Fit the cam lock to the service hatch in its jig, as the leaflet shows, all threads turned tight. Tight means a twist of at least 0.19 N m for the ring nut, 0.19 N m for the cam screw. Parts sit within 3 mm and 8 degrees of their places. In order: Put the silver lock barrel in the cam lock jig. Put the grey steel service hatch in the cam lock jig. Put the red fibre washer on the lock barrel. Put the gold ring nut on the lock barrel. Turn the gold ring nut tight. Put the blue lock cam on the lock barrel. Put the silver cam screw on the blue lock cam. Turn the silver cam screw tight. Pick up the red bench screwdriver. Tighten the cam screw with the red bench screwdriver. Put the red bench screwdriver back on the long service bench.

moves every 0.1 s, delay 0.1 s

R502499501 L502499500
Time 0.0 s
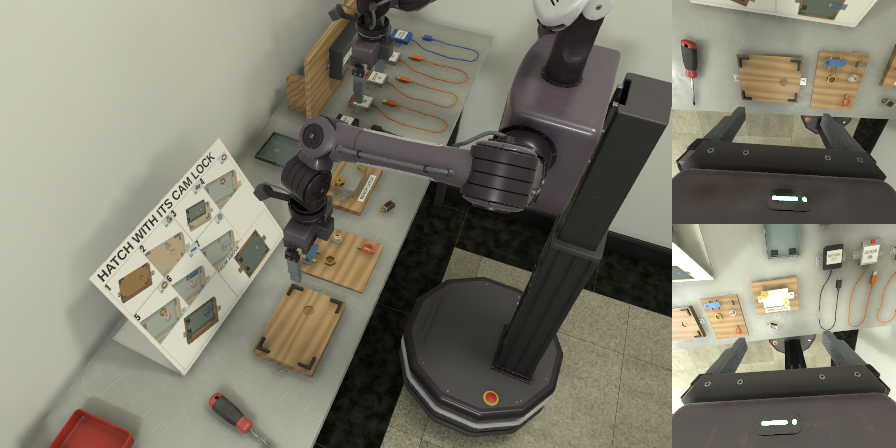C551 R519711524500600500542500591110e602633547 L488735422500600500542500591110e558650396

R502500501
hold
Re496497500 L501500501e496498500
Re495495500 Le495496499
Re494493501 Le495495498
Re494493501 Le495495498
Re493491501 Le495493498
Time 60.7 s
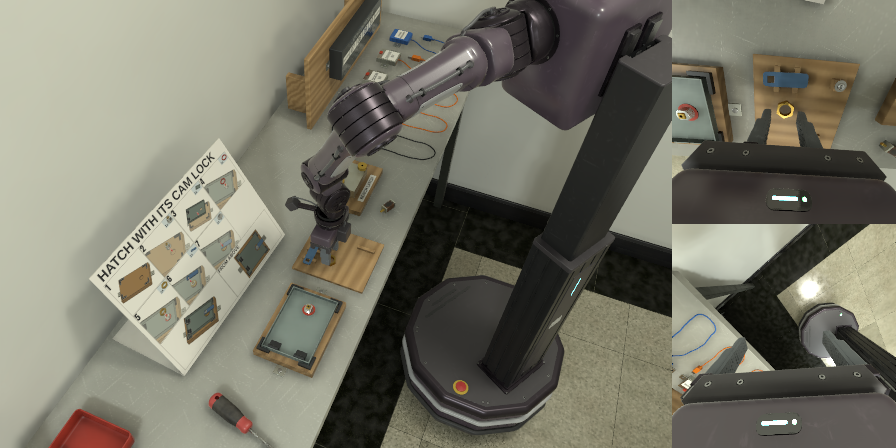C551 R649750624500600500560500420110e709648594 L497783458500600500539500592036e511648422

hold
hold
hold
hold
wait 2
L501506500500505500500
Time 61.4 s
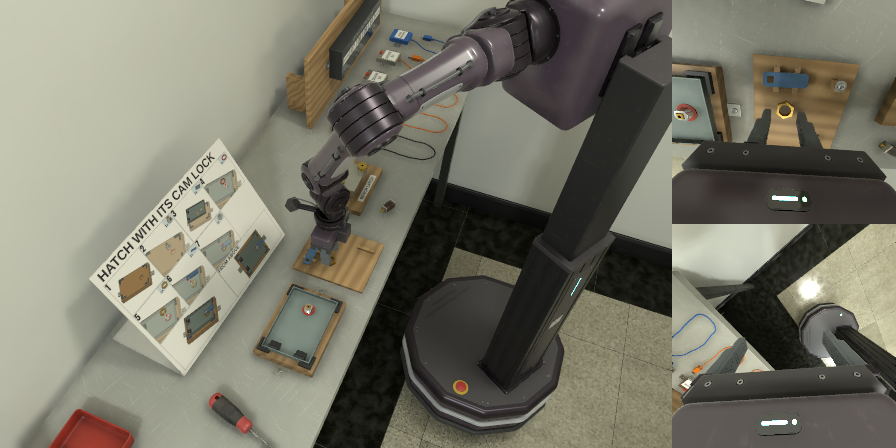C551 R649750623500600500560500420110e709648594 L497783458500600501539499592036e511648422

L501513501499510500500
L501512501499507500500
L500508500
L501504500
L501502499
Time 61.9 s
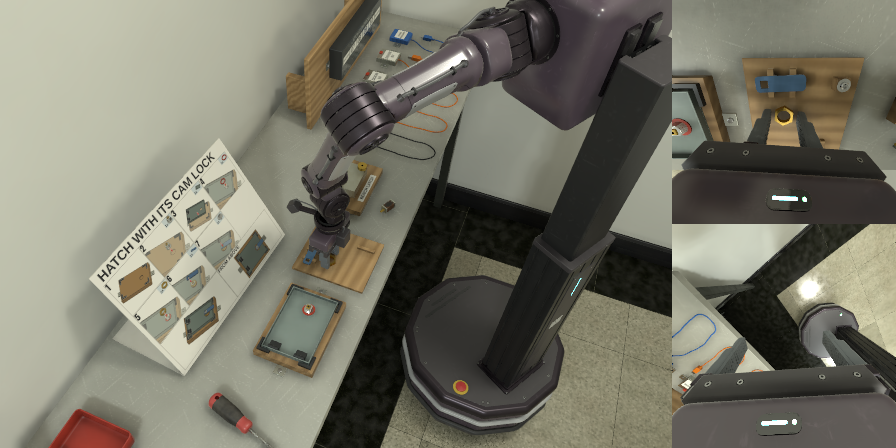C551 R649750624500600500560500420110e709648594 L497788458500600500547500588036e508651426

hold
L501500499
hold
hold
L501499500500500500484
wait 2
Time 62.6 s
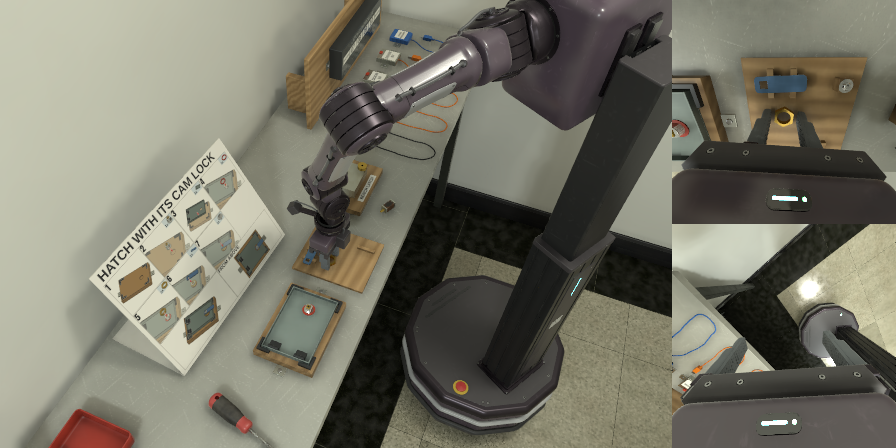C551 R649750623500600500560500420110e709648594 L497789458500600500547500588036e508652426

hold
L500500499
hold
L500498499
L501487499500496500494
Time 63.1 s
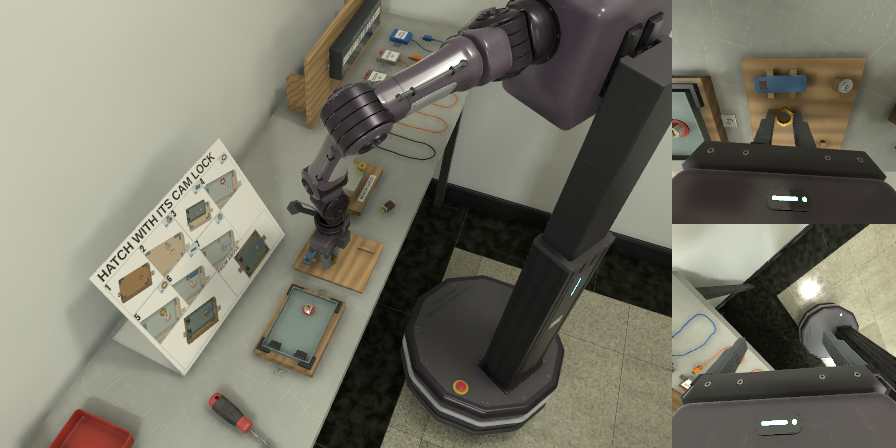C551 R649750623500600500560500420110e709648594 L497789458500600500547500588025e508652426

L500476497500491500500
L496471484500480500500
L492473469501470500500
L488483457501465500500
L485494451500464500500
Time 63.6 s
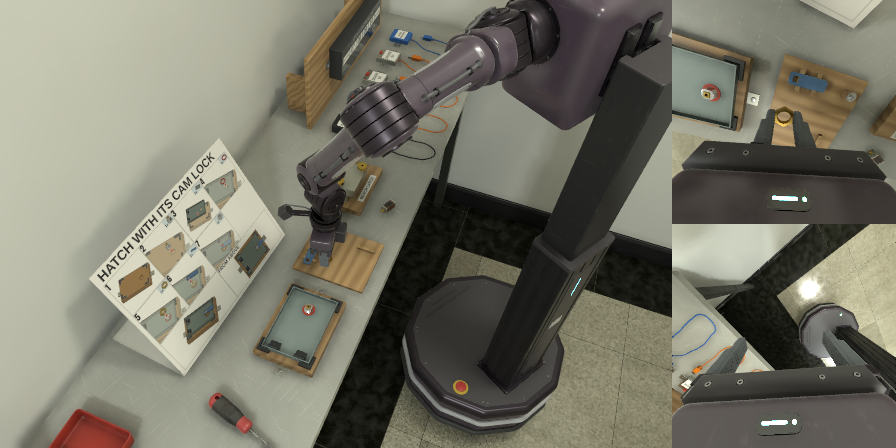C551 R649750623500600500560500420110e709648594 L494776449500600500513500599025e516644417

L485500451500467500500e511498490
L485501457500471500500
L488503465500475500500
L492507471499479500500
L496510484500486501500
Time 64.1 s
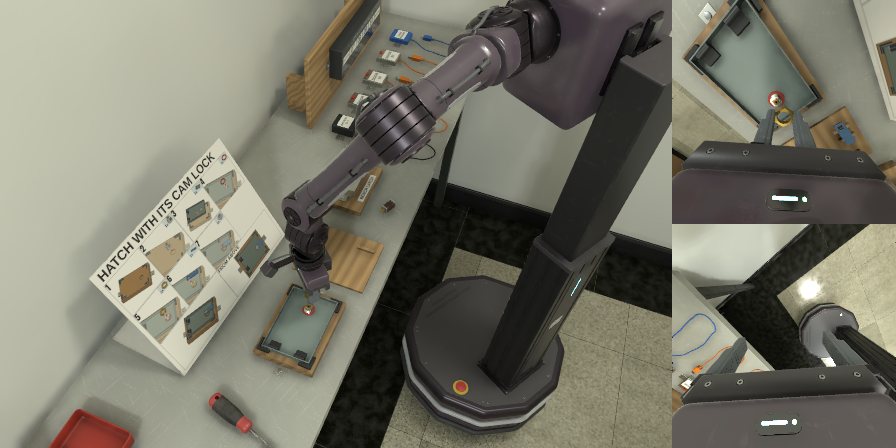C551 R649750623500600500560500420110e708648594 L486777425501600500456500590025e522642412

L499511494500493501500
L500507499
L501502500
hold
hold
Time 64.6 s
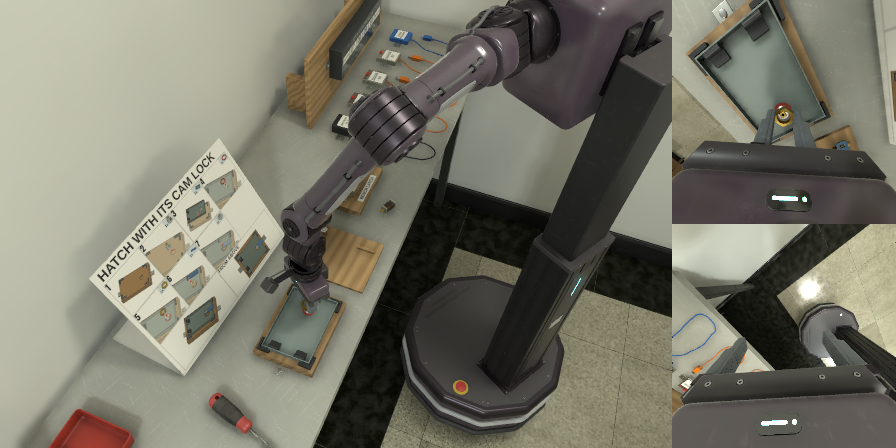C551 R649750623500600500560500420110e708648594 L485781423500600500448500585025e519644414

hold
hold
hold
L501499499
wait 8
L502500500
L501501500
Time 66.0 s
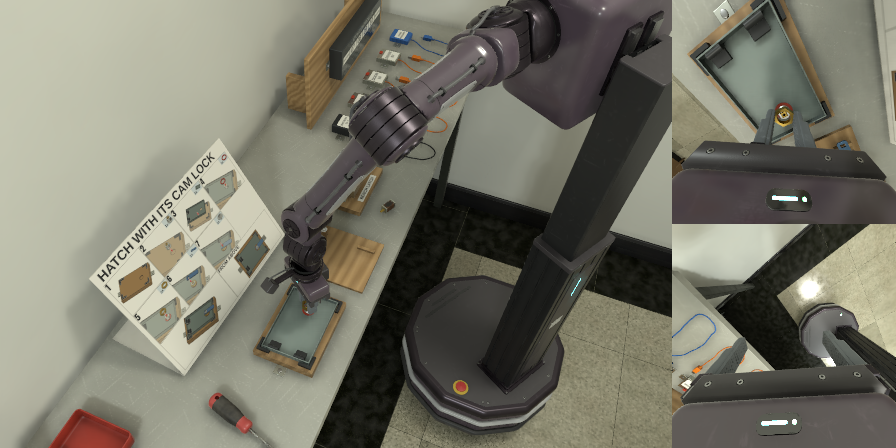C551 R649750623500600500560500420110e708648594 L485781423500600500448500585025e519644414

L501502500500500499500
L501503500
L501504499
L501505499
L501504500
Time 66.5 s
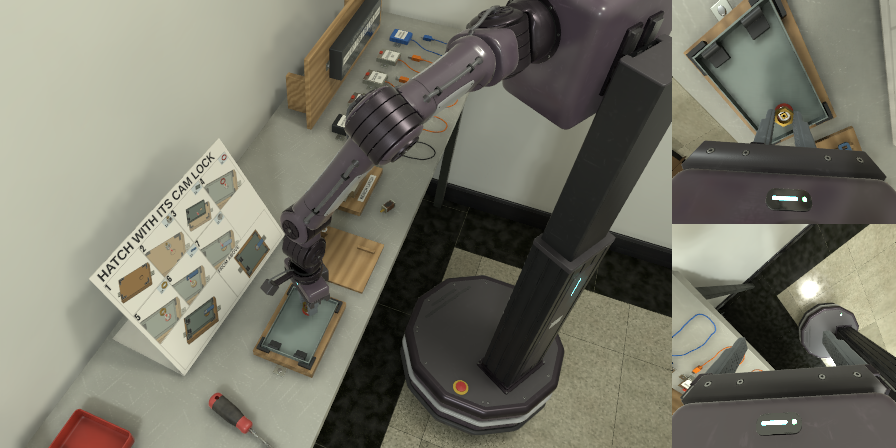C551 R649750623500600500560500420110e708648594 L485783423501600500448500585025e517646416

L501499500
hold
hold
hold
hold
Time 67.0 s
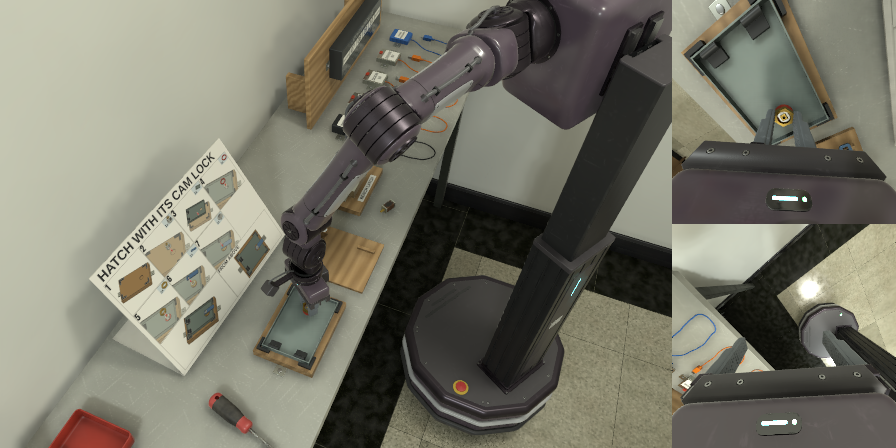C551 R649750623500600500560500420110e708648594 L485783423501600500448500585025e517646416

hold
L500500499500522501505
Re499501501 L500500499501545501500e492496508
L501500500500553500500
L501500500500553500500
L501500500500553500500
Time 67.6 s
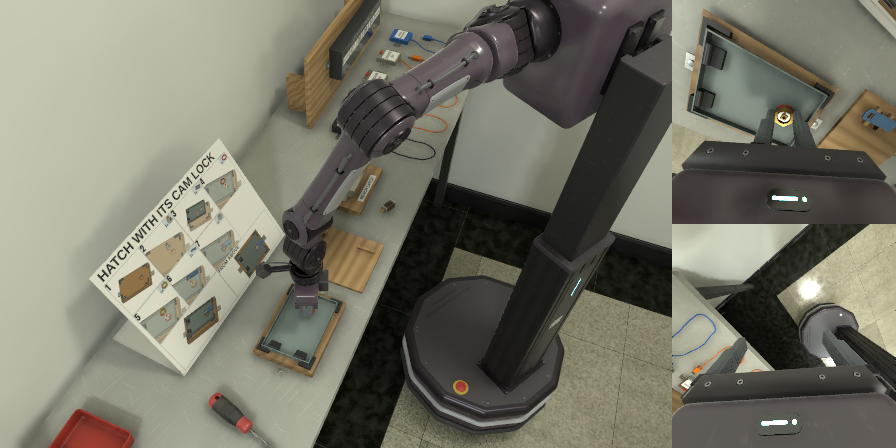C551 R649750623500600500560500420110e708648594 L485784423500600500510500600025e515644418

L501500500500553500500
L501500500500553500500
L501500500501554500500
L501500500501554500500
L501500500500553500500
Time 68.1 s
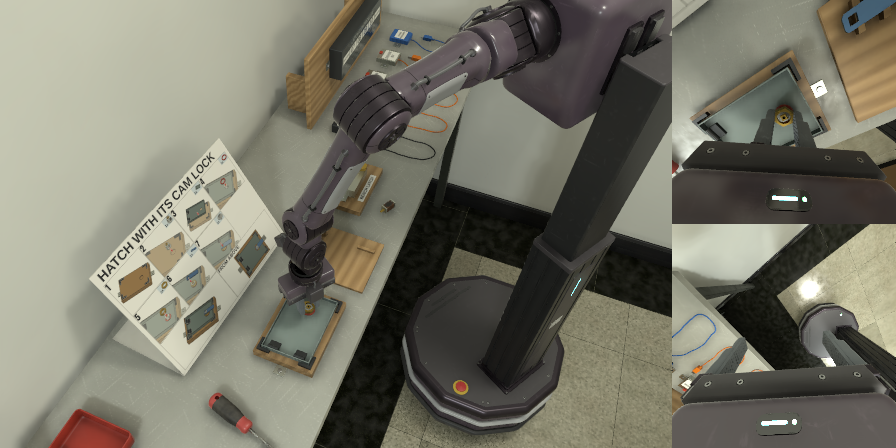C551 R649750623500600500560500420110e708648594 L485784423500600500590499543025e513643419

L501500500500553500500
L501500500501553500500
L502500500501554500500
L502500500500554500500
L502500500500553500500
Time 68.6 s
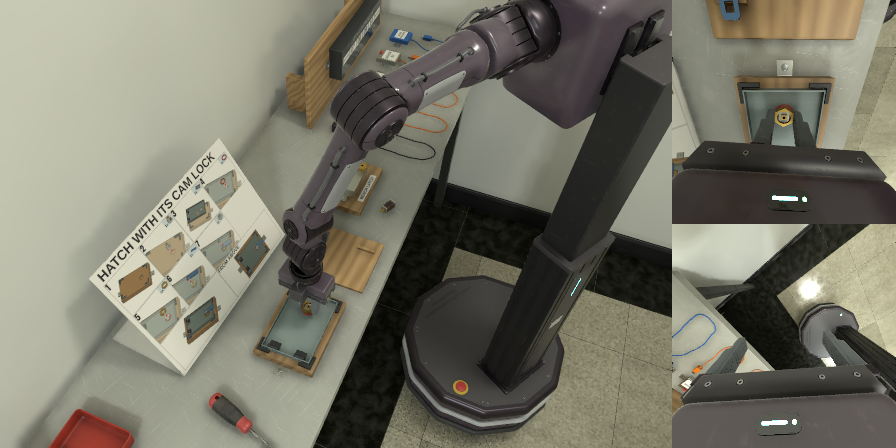C551 R649750623500600500560500420110e708648594 L485784423500600500583500445025e512643421

L501500500500553500500
L501500500500553500500
L501500500501553500500
L501500500501554500500e501502498
L501500500500554500500
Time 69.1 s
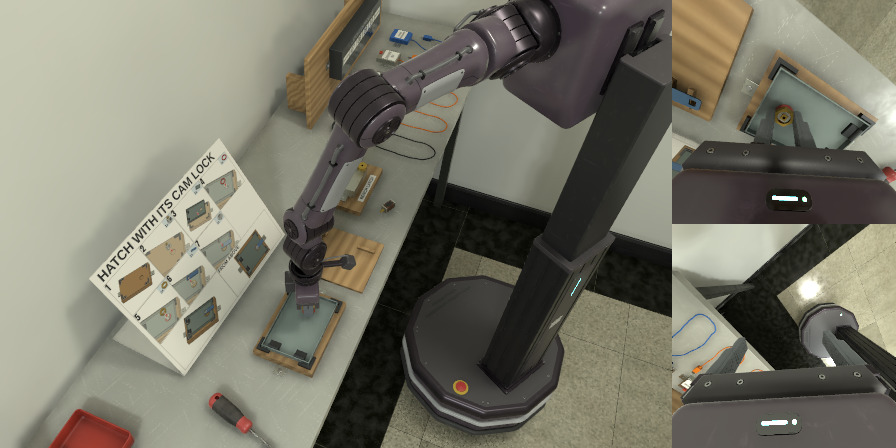C551 R649750623500600500560500420110e708648594 L485784423500600500496501400025e512643422

L501500500500553500500
L501500499500553500500
L501500499500553500500
L501500499500554500500
L501500499500554500500
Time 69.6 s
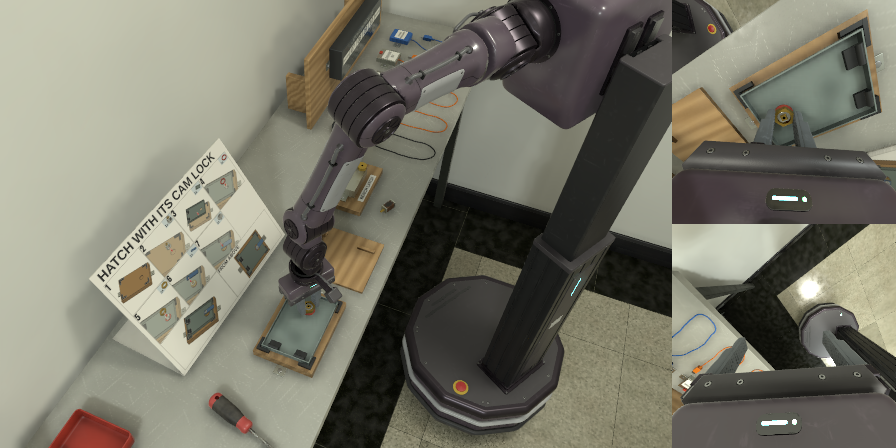C551 R649750623500600500560500420110e709648594 L485784423500600500408500461025e511643422

L501500499500553500500
L501500499500553500500
L501500499500550500500
L501500499500531500500
hold
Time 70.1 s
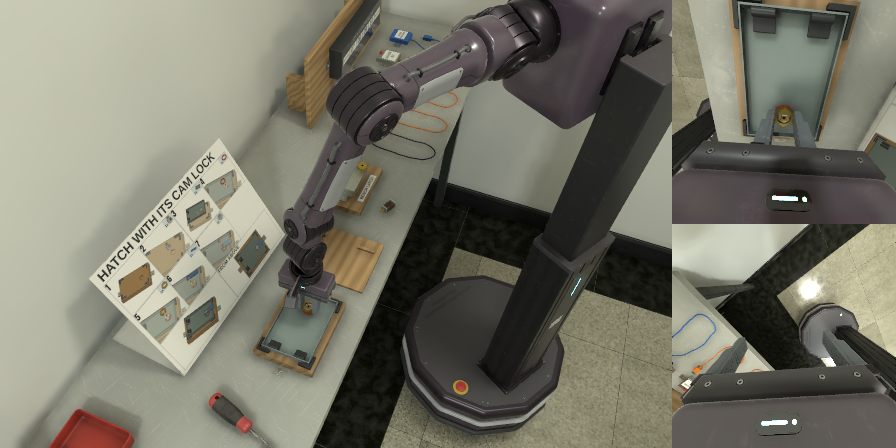C551 R649750623500600500560500420110e709648594 L485784423500600500410500544025e511642423

hold
L501500499500500500500
L501500499500500500511
hold
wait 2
L501500500500496500500
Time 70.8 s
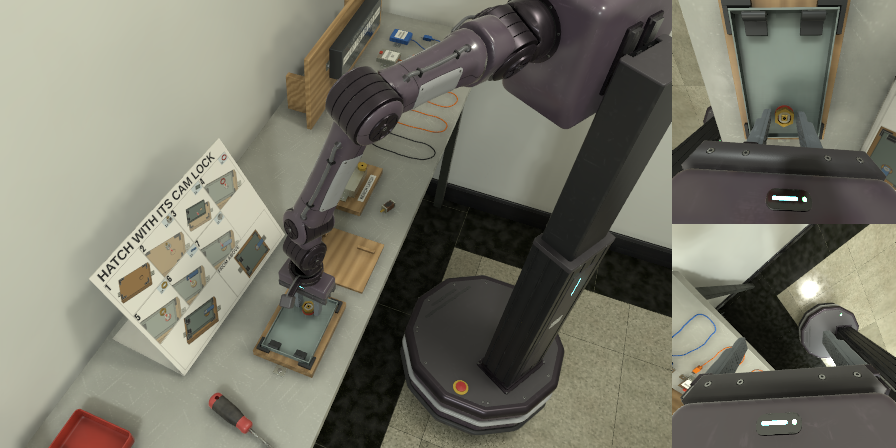C551 R649750623500600500560500420110e709648594 L485784422501600500412500547036e511642423

L501499500500476500500
L501498500500455500500
L501499500500446500500
L501499500500443500500
L501499500500443500500
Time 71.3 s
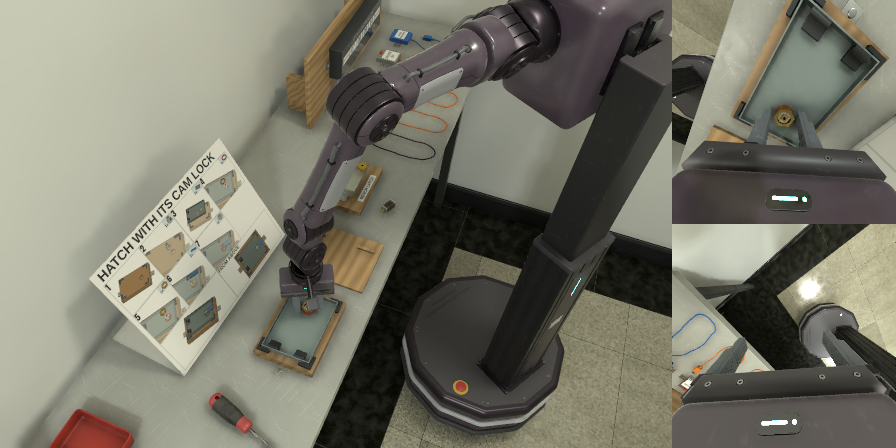C551 R649750623500600500560500420110e709648594 L485784423501600501405501470036e511642422

L501499499499443500500e503501496
L501500500499443500500
L501500500500444500500
L501499498500444500500
L500499500500443500500
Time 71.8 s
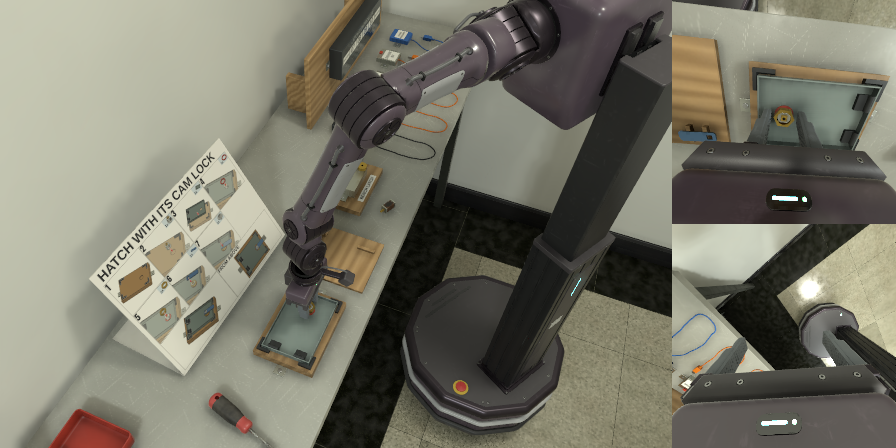C551 R649750623500600500560500420110e709648594 L486784423501600500472501404036e512643421

L501499500499443500500
L501499499499443500500
L501499499500443500500
L501500500500444500500
L501500500499443500500
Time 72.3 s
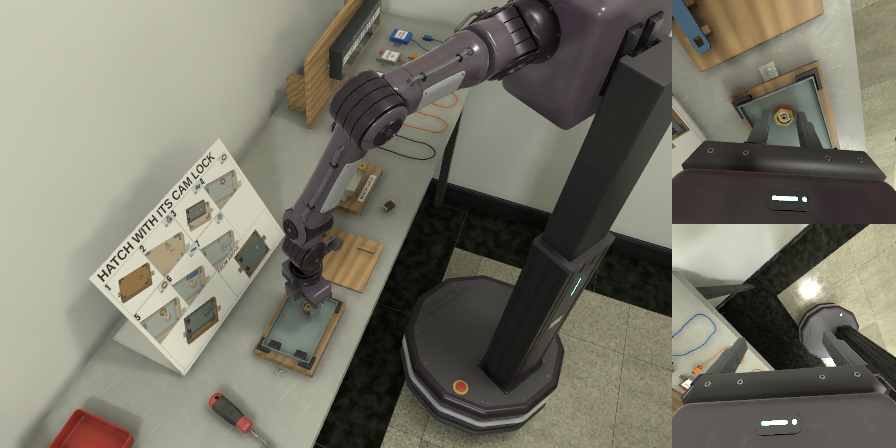C551 R649750623500600500560500420110e709648594 L485784423501600501579500439036e512643421

L501499499499443500500e503503495
L501499500500444500500
L501499500500443500500
L502500499500443500500
L501500500500444500500
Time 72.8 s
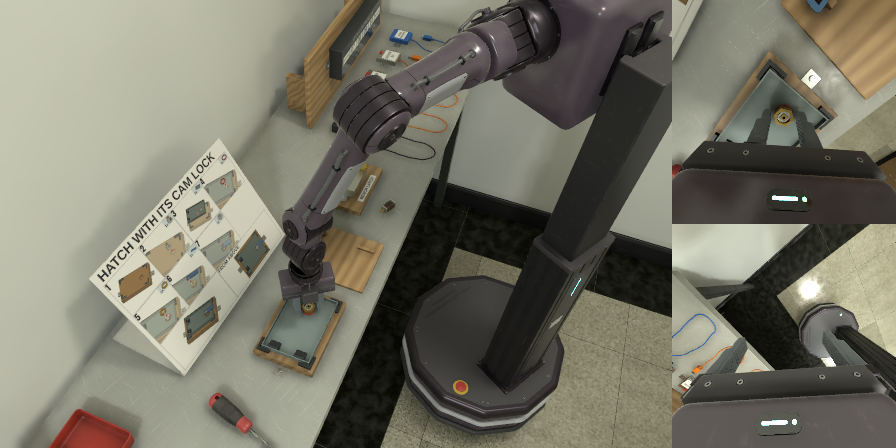C551 R649750623500600500560500420110e709648594 L485784423501600500590499543036e514644419

L501499500500444500500
L501499500499443500500
L501500499499443500500
L501500500500448500500
L501499500500468500500
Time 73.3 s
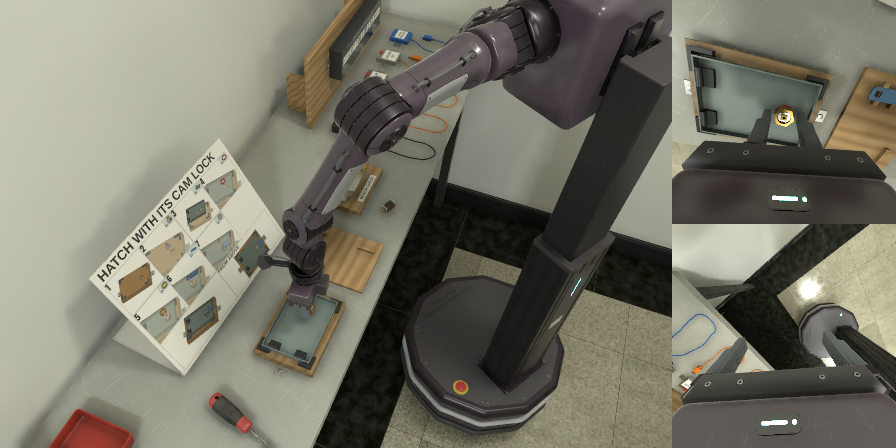C551 R649750623500600500560500420110e709648594 L485784423501600500507500600036e514644419

L501499500500489500500
hold
hold
L501499499500500500485
hold
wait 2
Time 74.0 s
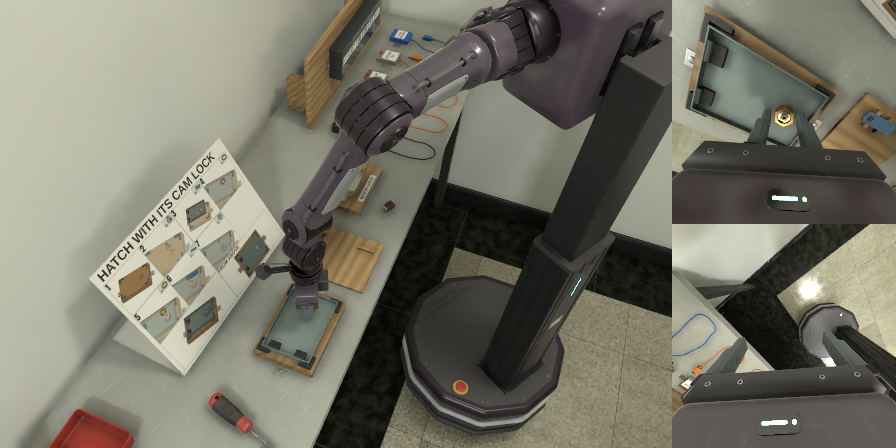C551 R649750623500600500560500420110e709648594 L485784423501600500496500600033e514644419

hold
hold
L501500500500504500495
L501500500501523500500
L501500500501543500500
L501500500500551500500
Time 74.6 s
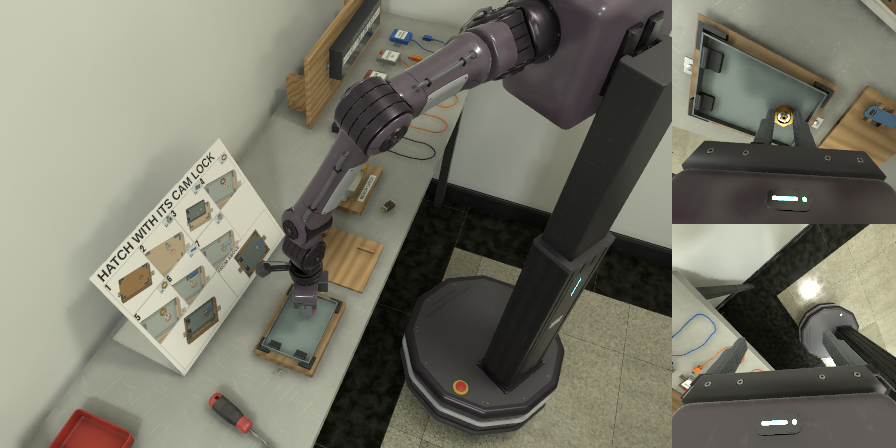C551 R649750623500600500560500420110e709648594 L485784423501600500521499598025e514644419

L501500500500553501500
L501500500501553500500
L501500500501553500500e500501499
L501500500500553500500
L501500500500553500500
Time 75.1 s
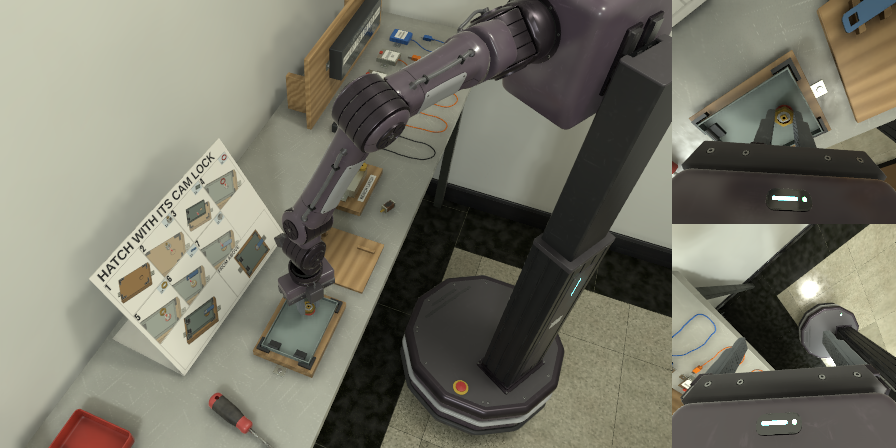C551 R649750623500600500560500420110e709648594 L485784423500600500594499534025e513644420

L501500500501553500500
L501500500501553500500
L501500500500553500500
L501500500500554500500
L501500500501553500500
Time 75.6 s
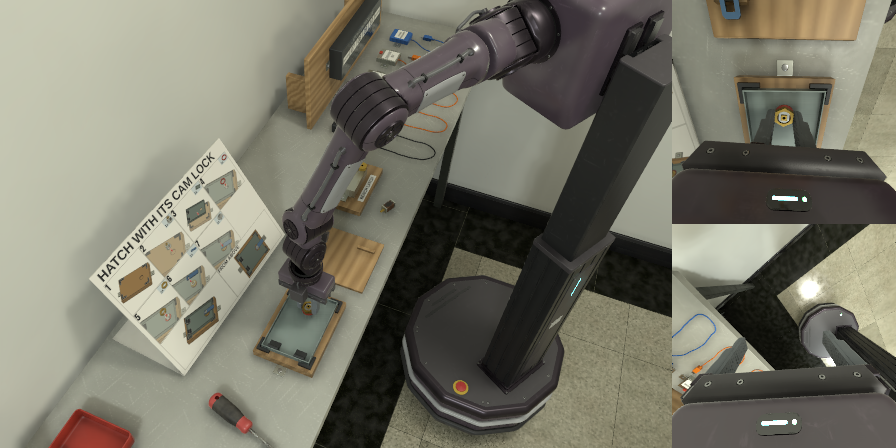C551 R649750623500600500560500420110e709648594 L485784423500600500584500446025e512643421

L501500500501553500500
L501500500500553500500
L501500500500553500500
L501500500501553500500
L501500500501553500500
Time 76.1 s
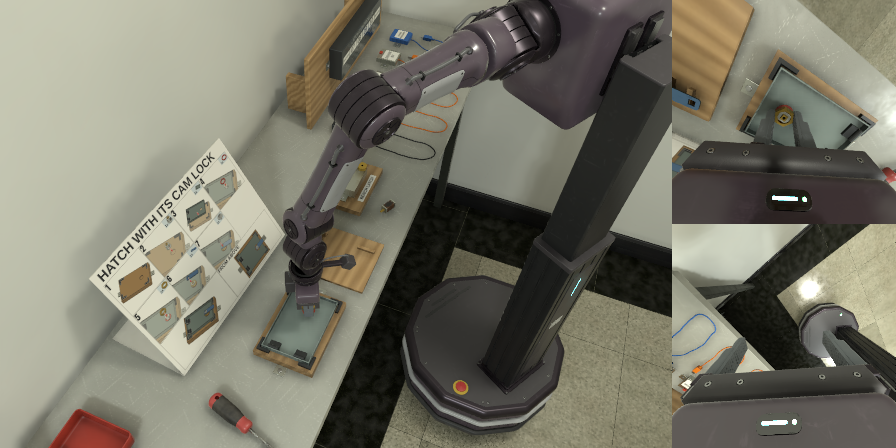C551 R649750623500600500560500420110e709648594 L485784423500600500487500401025e511643422

L501500500500553500500e500503499
L501500500500553500500
L501500499500553500500
L501500499500553500500
L501500499500553500500
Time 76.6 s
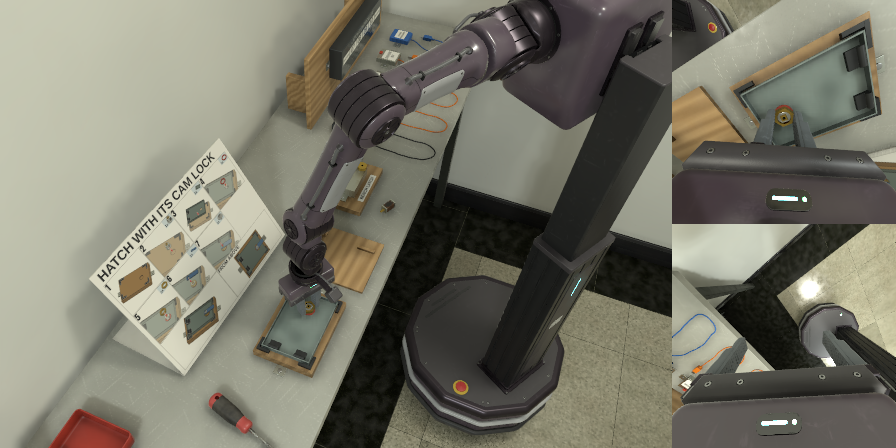C551 R649750623500600500560500420110e709648594 L485784423500600500413500450025e511643422

L501500499500553500500
L501500499500553500500
L501500499500550500500
L501500499500531500500
hold
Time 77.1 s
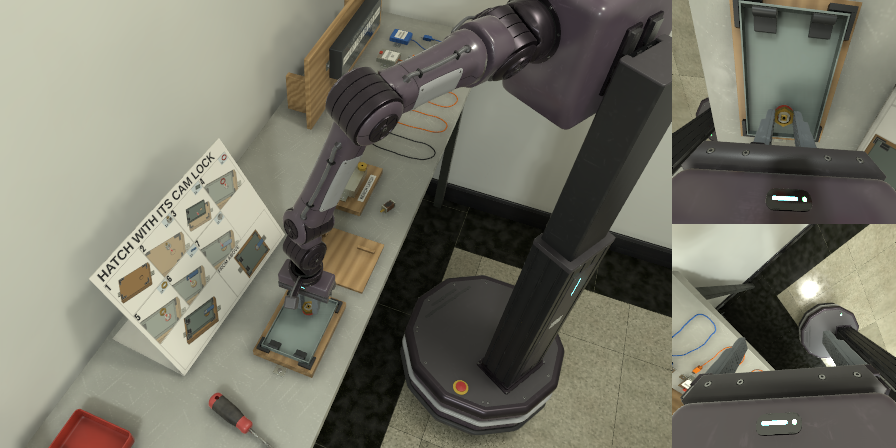C551 R649750623500600500560500420110e709648594 L485784423500600500411500546025e511643423

hold
L501500499500500500500
hold
L501500499500500500511
hold
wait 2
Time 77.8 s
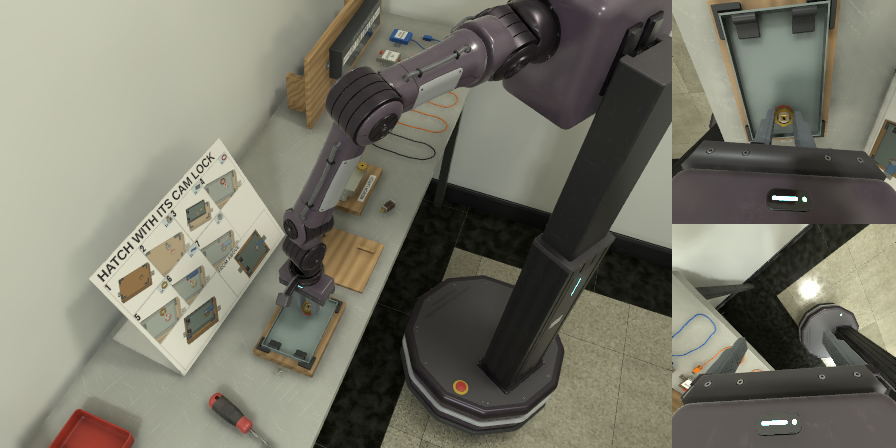C551 R649750623500600500560500420110e709648594 L485784423501600500416500554029e511643423

L501500500500496500500
L501499500500476500500
L501499500500454500500
L501499500500445500500
L501499500499444500500
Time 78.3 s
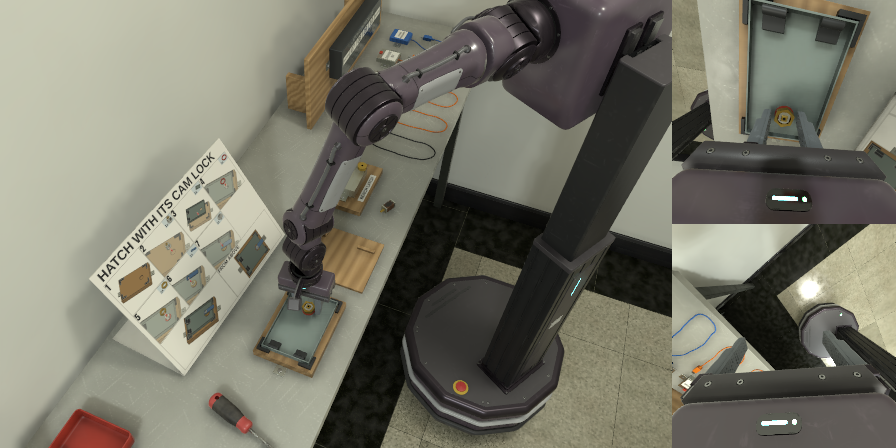C551 R649750623500600500560500420110e709648594 L485784423501600501400501509036e511643423

L501499500499443500500e502501497
L501499500500443501500
L501499500500443501500
L501499499500443500500
L500500499500444500500
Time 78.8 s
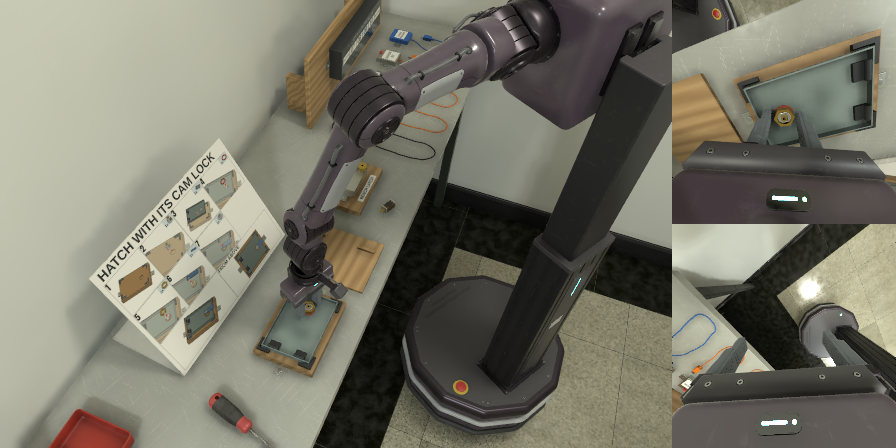C551 R649750623500600500560500420110e709648594 L485784423500600500446501416036e512643422

L501500499500444500500
L501499500500443500500
L501499500499443500500
L501499499499444500500e502501497
L501499500500444500500
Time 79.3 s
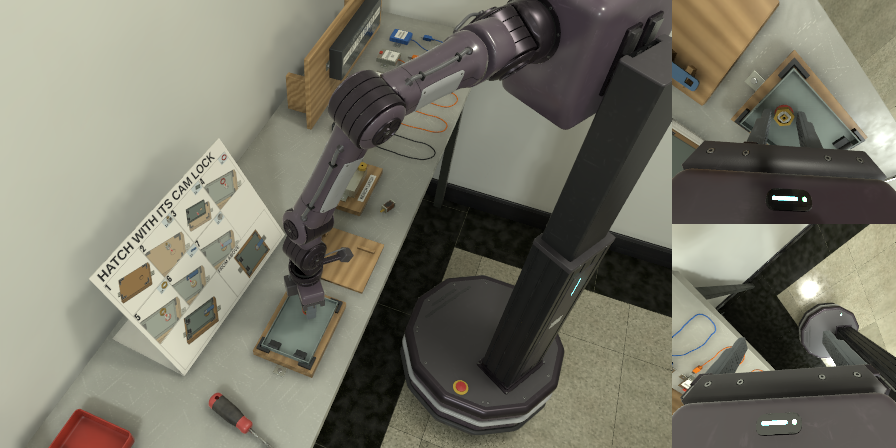C551 R649750623500600500560500420110e709648594 L485784423500600500540500408036e512643421

L501499500500443500500
L502500499500443500500
L501500499500444500500
L501499499500444500500
L501499500500443500500
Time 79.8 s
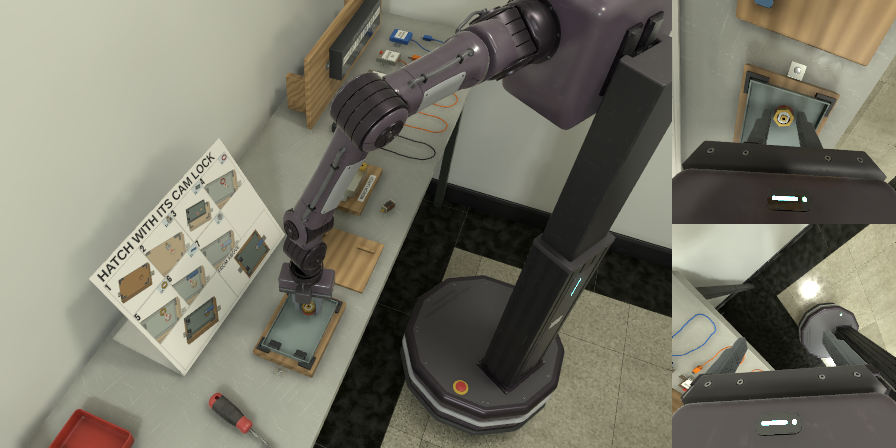C551 R649750623500600500560500420110e709648594 L485784423500600500600500492036e512644421

L501499500500443500500e502503496
L501500499500444500500
L501500500500443500500
L502500499500443499500
L501499500500448500500
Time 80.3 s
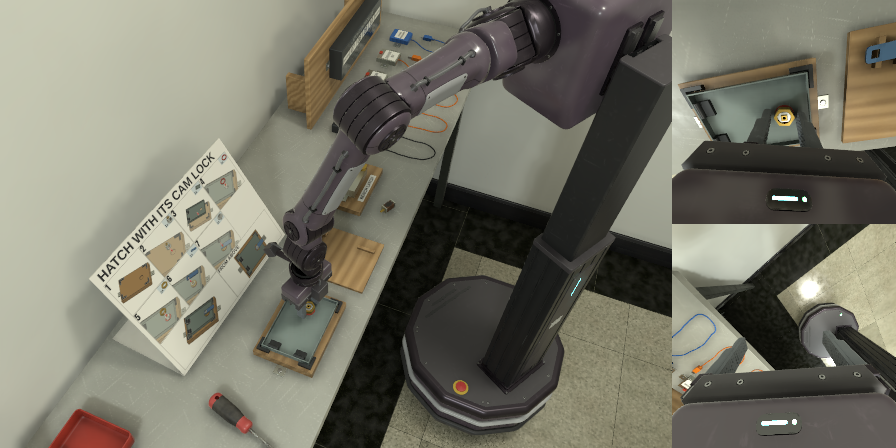C551 R649750623500600500560500420110e709648594 L485784423500600500552500585036e514644419

L501499500500468500500
L501499500500489500500
hold
L501499500500500500500
L501499500500500500485
hold
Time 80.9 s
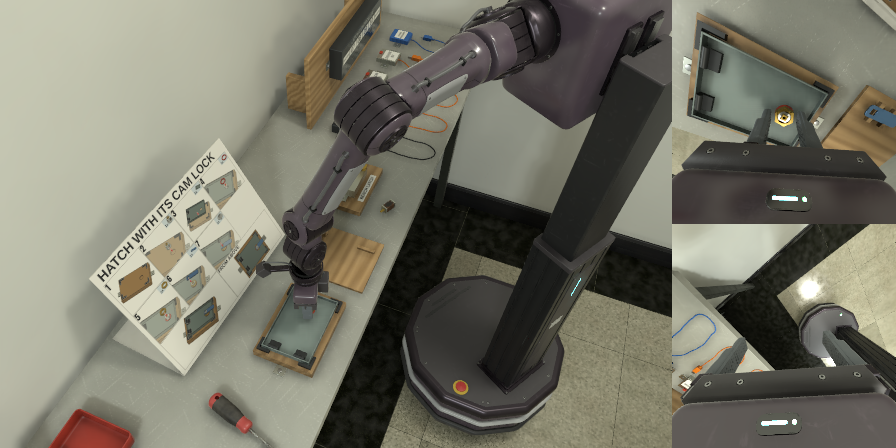C551 R649750623500600500560500420110e709648594 L485784423501600500504500600036e514644419

hold
hold
hold
hold
L501500499500504500500
L501500499500522500495
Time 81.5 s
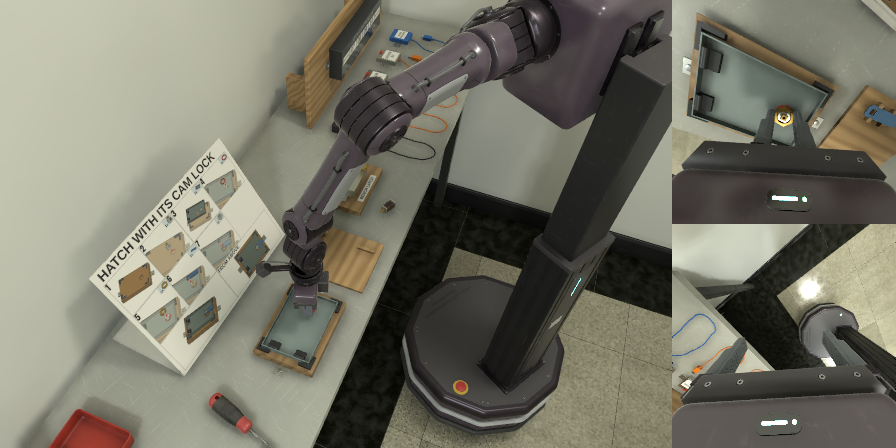C551 R649750623500600500560500420110e709648594 L485784423501600500504500600026e514644419

L501500499500542500500
L501500499500551500500
L501501500500552500500
L501501500500552500500
L501500500501553500500e500501499
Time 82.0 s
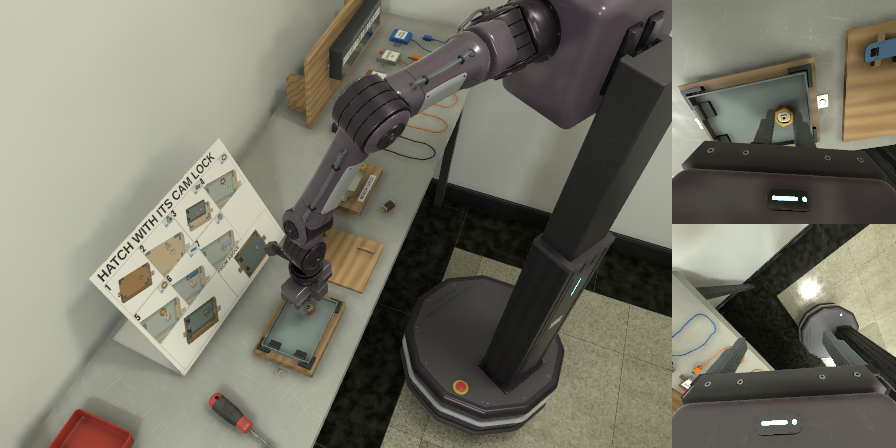C551 R649750623500600500560500420110e709648594 L485784423501600500577500564025e513644420

L501500500501553500500
L501501500500552500500
L501501500500552500500
L501500500501552500500
L501501500501552500500
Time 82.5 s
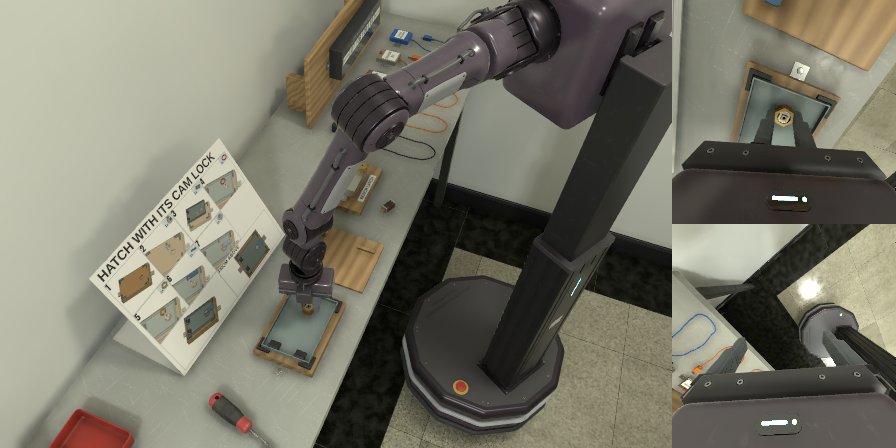C551 R649750623500600500560500420110e709648594 L485784423501600500598499478025e513644420

L501501500500553500500
L501500500500553500500
L501501500501552500500
L501501499501552500500
L501501499500553500500
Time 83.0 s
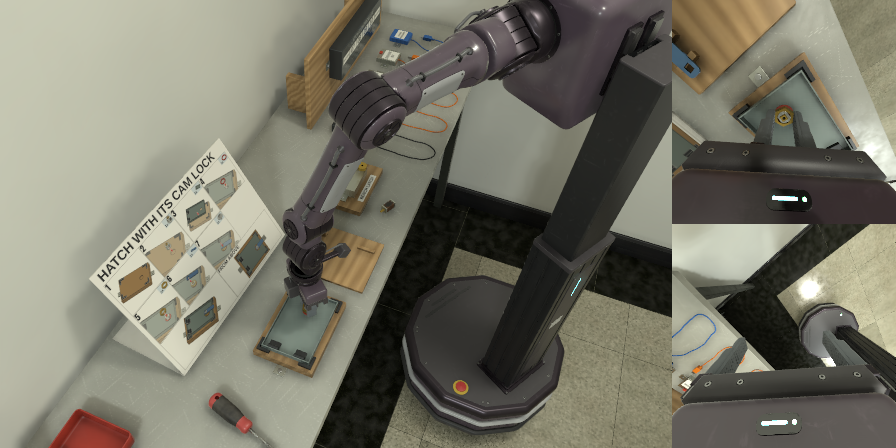C551 R649750623500600500560500420110e709648594 L485784423500600500524500403025e512643422

L501501499500552500500
L501501499500552500500
L501501499500552500500
L501500499500552500500e501501498
L501500499500553500500
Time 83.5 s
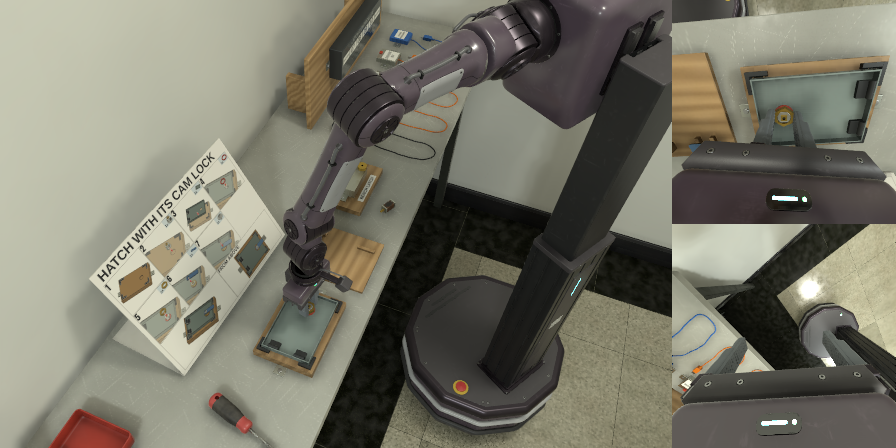C551 R649750623500600500560500420110e709648594 L485784423500600500439500421026e511643422

L501501499500553500500
L501501499500552500500
L501500499500552500500
L501500499500552500500
L501500499500549500500
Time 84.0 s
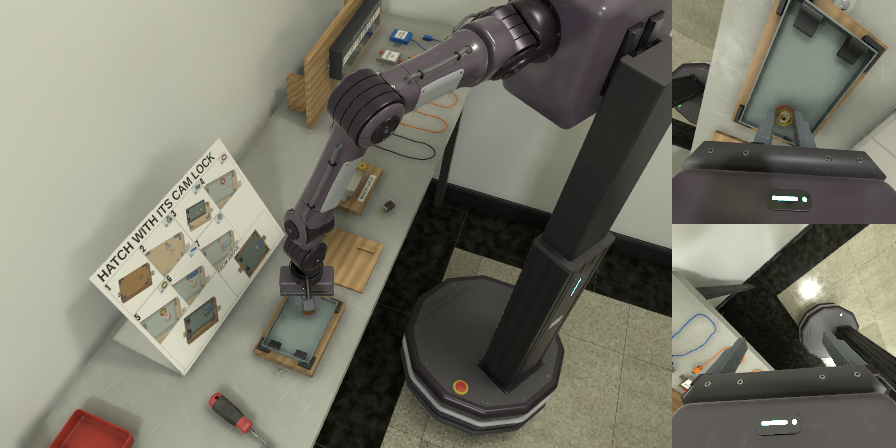C551 R649750623500600500560500420110e709648594 L485784423500600501400500510025e511643422

L501500499500530500500
L501500499499510500500
hold
L501500499500500500500
hold
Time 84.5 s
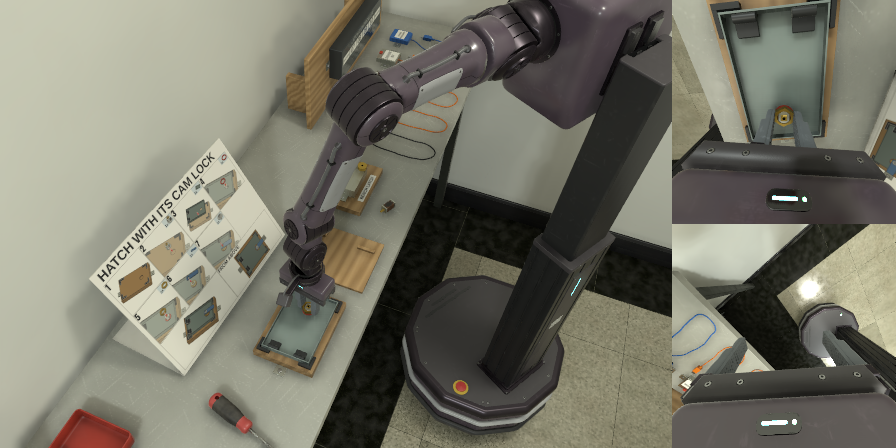C551 R649750623500600500560500420110e709648594 L485784423500600500416500554025e511643423

hold
L501500499500500500511
hold
hold
hold
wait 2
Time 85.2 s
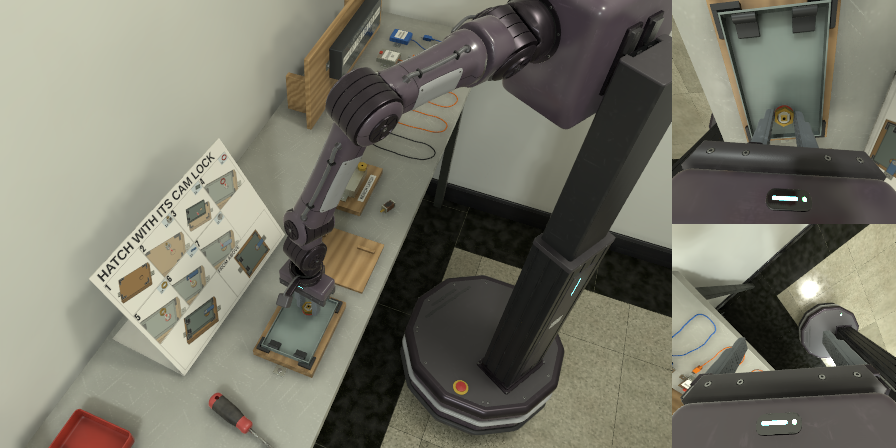C551 R649750623500600500560500420110e709648594 L485785423500600501416500554036e511643423

L500500500500496500500
L500499500500476500500
L501499500500454500500
L501499500499445500500
L501499500499444500500
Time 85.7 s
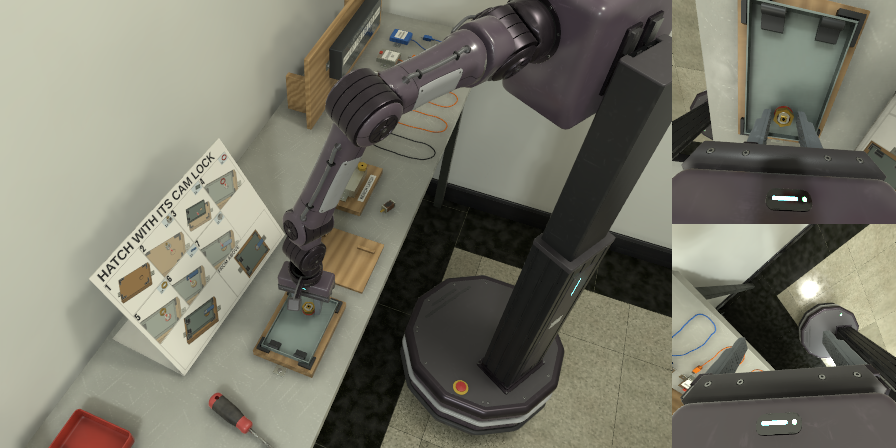C551 R649750623500600500560500420110e709648594 L485785423501600501402500520036e511643423

L502499500500444500500
L501499499500443500500
L501499499500443500500e503502495
L501500499500443500500
L500500501500443501500
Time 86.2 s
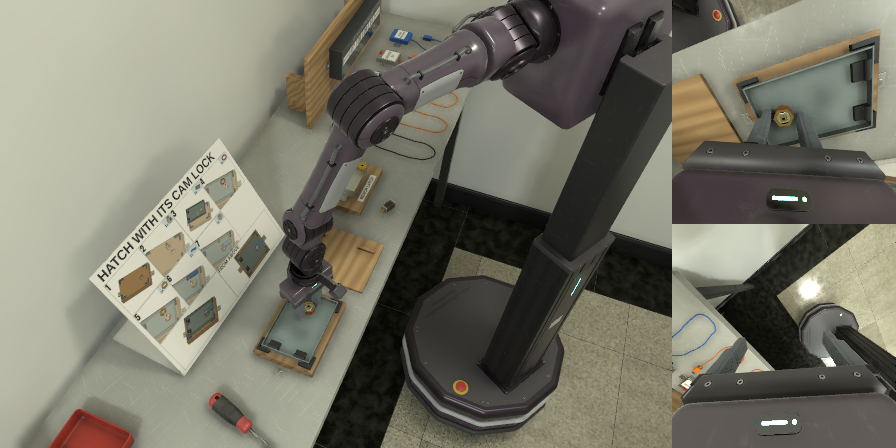C551 R649750623500600500560500420110e709648594 L486784422501600500437501423036e512643422

L502500499499444500500
L501499500500444500500
L501499500500443500500
L501499499499443500500
L501499499499444500500
